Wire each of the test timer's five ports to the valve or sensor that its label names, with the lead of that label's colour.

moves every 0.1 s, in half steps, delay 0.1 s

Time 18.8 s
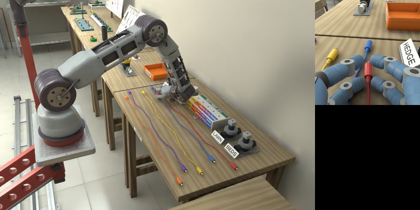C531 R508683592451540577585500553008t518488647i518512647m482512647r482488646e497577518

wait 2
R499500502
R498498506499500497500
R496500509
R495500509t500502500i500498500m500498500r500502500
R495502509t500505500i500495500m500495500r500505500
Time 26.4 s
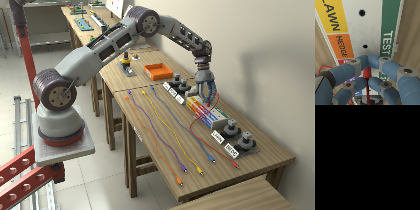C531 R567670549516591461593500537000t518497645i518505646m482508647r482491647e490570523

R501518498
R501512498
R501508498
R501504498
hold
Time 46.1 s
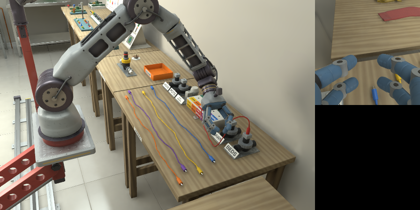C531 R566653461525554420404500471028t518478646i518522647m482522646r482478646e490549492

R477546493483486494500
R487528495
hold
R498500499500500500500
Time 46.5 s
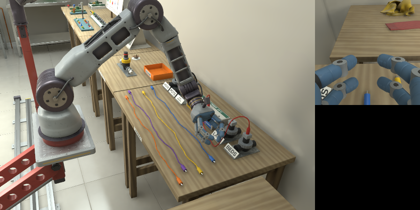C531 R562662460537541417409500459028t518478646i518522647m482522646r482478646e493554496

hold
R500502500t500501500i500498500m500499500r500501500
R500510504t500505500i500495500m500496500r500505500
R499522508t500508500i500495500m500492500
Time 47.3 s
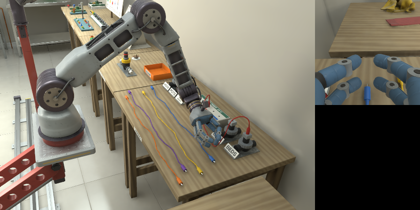C531 R561667462537541417409500460015t518485646i518516647m482516646r482484646e496559499

R497538507t500514494i500479490m500479491r500521491
R498534506t500501500i500499500m500499500r500501500
R499530504t500506498i500491497m500492497r500509496
R500524504500502500500t500495503i500507504m500506503r500494503
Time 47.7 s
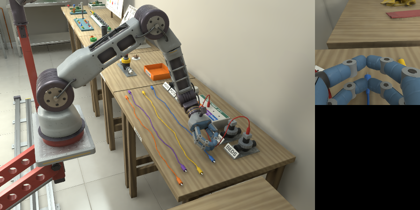C531 R560676464537541416408500460000t518491645i518506644m482507644r482493644e500566502

R499522502
R500520500t500496502
R500518500i500503501
R501518498
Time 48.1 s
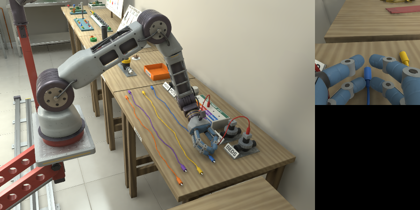C531 R560680465536541416408500461007t518488647i518511647m482511646r482489646e501569502

R503512493
R505506487t500502500i500498500m500499500r500502500
R505502487t500506500i500494500m500496500r500505500
R506502490
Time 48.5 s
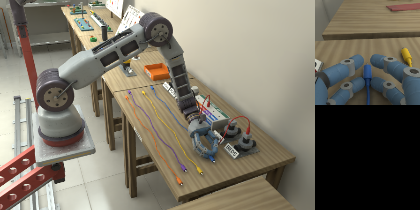C531 R561683463536541416408500461008t518488647i518512647m482512646r482488647e502571502

R503500493t500506500i500494500m500498500r500502500
R502502494t500504498i500494497m500494497r500506497
Rt500514491i500478487m500477488r500523487
Rt500519488i500472482m500471483r500529483
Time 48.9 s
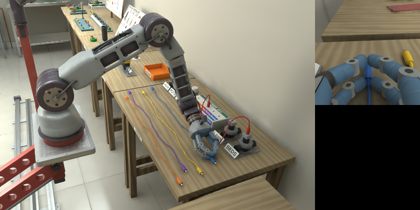C531 R562683462536541416408500461000t518494647i518507647m482511647r482491647e503571501

Rt500521488i500470481m500469482r500531481
R500500500t500531478i500457464m500455465r500545464
Rt500534475i500455460m500453460r500547460
Rt500533475
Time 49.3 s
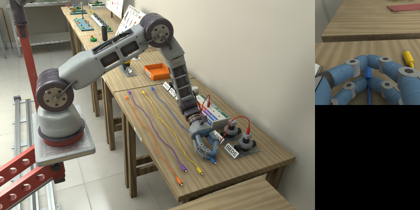C531 R562683462536541416408500461000t518496645i518505645m482509646r482492646e503571500

hold
R500496500
R499476504
R498448510501500503500
R496416522509506505500
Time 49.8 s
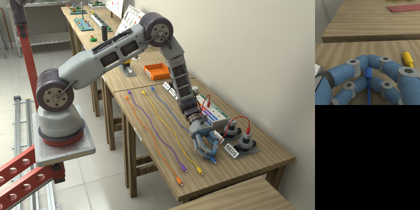C531 R562681462536541416408500461000t518496645i518505645m482509646r482492646e502570500

R493396534519512507500
R493392540531520510500
R493402540541528511500r500547459
R492416542547530512500t500532476
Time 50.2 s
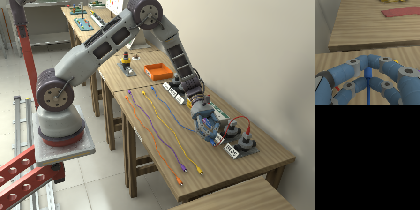C531 R560662468527553419405500468000t518496645i518505645m482509646r482492646e491552498

R492426548550530510500
R489438558548530508500
R484450564550530504500
R479464571549530501500
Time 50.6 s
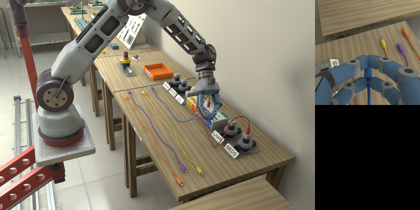C531 R557647479507579438401500490000t518496645i518505645m482509646r482492646e482541492

R478474575549530500500
R478484579548530497500
R482490581549532495500
R492496583548532493500
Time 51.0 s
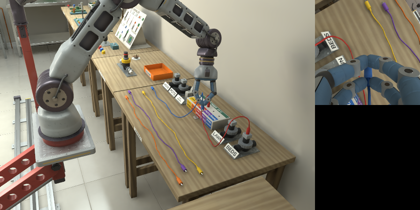C531 R552641495497595469401501511000t518496645i518505645m482509646r482492646e476535489

R509498578547532488500
R536500563548530486500
R561506543547530484500
R583518523546530481500
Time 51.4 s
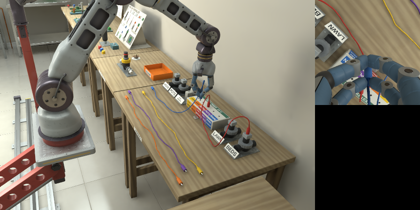C531 R554640513501600503406500533000t518496645i518505645m482509646r482492646e473533486

R592532512542530480500
R584560509532524482500
R564584512522518487500
R539584511
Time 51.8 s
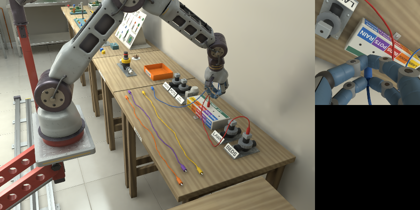C531 R571646518517594530414500551000t518496645i518505645m482509646r482492646e482538482

R519566507503504497500
R507536505
R502516501
hold
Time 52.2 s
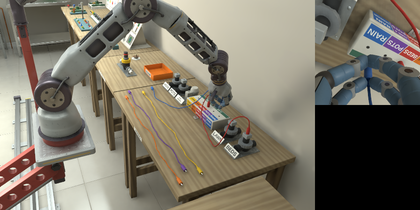C531 R577659520521592533416500554000t518496645i518505645m482509646r482492646e489545483

R498502499
hold
hold
R496508494
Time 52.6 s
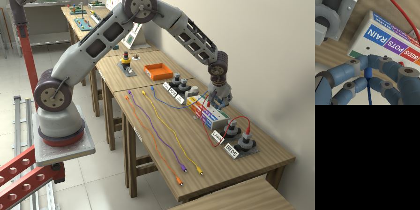C531 R577659520522592533416500554000t518496645i518505645m482509646r482492646e489545483

R492518488
R490526488
R493530491
R496526494
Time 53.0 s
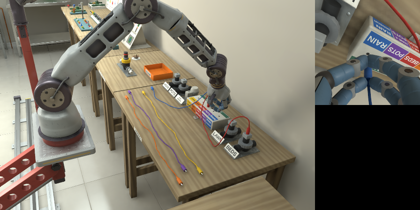C531 R576663518522592534416500554000t518496645i518505645m482509646r482492646e490546483

R497522497
R499516497
R500514500
R500514500
